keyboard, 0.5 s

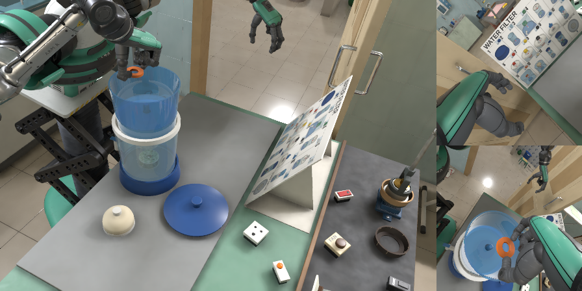R -146 438 703, -1 100 -1, 54 1 84, 20, tips 16 23 107, 17 71 107, 6 45 63, -10 43 56, -22 42 51. L 195 532 1100, 0 100 0, -76 0 65, 66, tips 15 -6 124, 24 -87 125, 6 -87 125, -10 -40 66, -21 -39 60. Base. Camera 800, 6 67 74, 100 -9 0

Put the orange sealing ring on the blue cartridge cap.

R> d10 f75 w19 x15 thumb 0 -1 0 index -1 2 1 ring 0 -1 1 little 1 0 1
